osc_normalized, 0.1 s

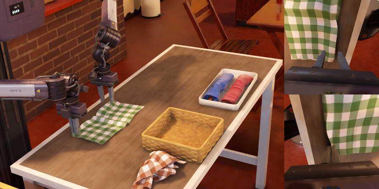R 320 -20 14, 4 0 -100, 100 3 4, 2. L 307 220 37, 6 0 -100, -100 -7 -6, 35. Base. Camera 1331 -1138 905, -47 76 -45, 86 50 -6

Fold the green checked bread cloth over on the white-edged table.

[0.000, 0.000, 0.000, 0.000, 0.000, 0.000, 0.94, -0.001, -0.005, 0.001, 0.000, 0.000, 0.000, 0.35, 0.000, 0.000, 0.000]
